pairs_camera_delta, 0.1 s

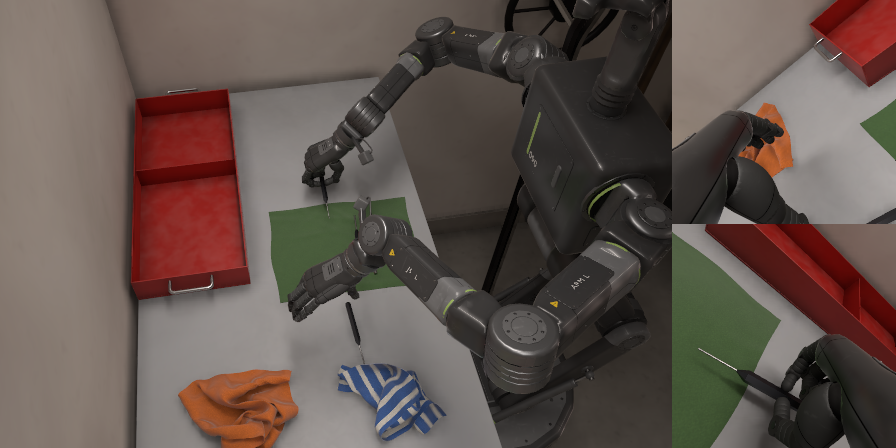R -35 -95 1597, 0 62 79, -98 14 -12, 1, tips 18 34 107, 18 57 108, 6 45 64, -10 42 58, -22 41 52. L -21 145 1247, 0 62 79, 98 -15 11, 96, tips 15 12 123, 21 -106 124, 4 -106 125, -13 -107 122, -28 -104 102. Base. Camera 1234, 0 -62 -79

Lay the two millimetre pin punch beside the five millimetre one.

R: position x=+28 y=+21 z=-20 rotation rx=+0.0 ry=+0.8 rz=+0.0 grip=-1 thumb thumb_x=+0 thumb_y=+4 thumb_z=-2 index index_x=+0 index_y=-4 index_z=-2 middle middle_x=+0 middle_y=+0 middle_z=+0 ring ring_x=+0 ring_y=+0 ring_z=-1 little little_x=+0 little_y=+0 little_z=+0 | L: position x=+0 y=+0 z=+0 | base forward=+0 left=+0 turn_left=+0.0
